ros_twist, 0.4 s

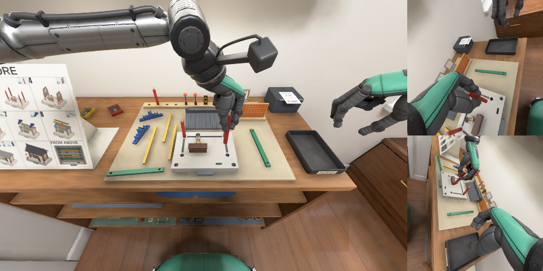R 419 -330 188, 2 1 -100, 64 77 2, 31, tips 15 24 124, 24 69 125, 6 70 125, -10 40 66, -21 39 60. L 453 -61 154, -18 0 -98, -72 68 13, 3, tips 15 -39 124, 24 -56 125, 6 -57 125, -10 -42 56, -22 -42 51. Base. Head 0 33. Camera 195 0 391, 68 0 -73, 0 -100 0

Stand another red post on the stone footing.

right_twist: {linear: {x: 0.000, y: 0.000, z: 0.000}, angular: {x: 0.00, y: 0.00, z: 0.00}}
right_gripper: {position: 0.031}
right_thumb: {thumb_x: 0.000, thumb_y: 0.000, thumb_z: 0.000}
right_index: {index_x: 0.000, index_y: 0.000, index_z: 0.000}
right_middle: {middle_x: 0.000, middle_y: 0.000, middle_z: 0.000}
right_ring: {ring_x: 0.000, ring_y: 0.000, ring_z: 0.000}
right_little: {little_x: 0.000, little_y: 0.000, little_z: 0.000}
left_twist: {linear: {x: -0.022, y: -0.025, z: -0.103}, angular: {x: 0.00, y: 0.01, z: -0.08}}
left_gripper: {position: 0.000}
left_thumb: {thumb_x: 0.000, thumb_y: 0.000, thumb_z: 0.000}
left_index: {index_x: 0.000, index_y: 0.000, index_z: 0.000}
left_middle: {middle_x: 0.000, middle_y: 0.000, middle_z: 0.000}
left_ring: {ring_x: 0.000, ring_y: 0.000, ring_z: 0.000}
left_little: {little_x: 0.000, little_y: 0.000, little_z: 0.000}
cmd_vel: {linear: {x: 0.000, y: 0.000}, angular: {z: 0.000}}
head: {pan: 0.00, tilt: 0.00}
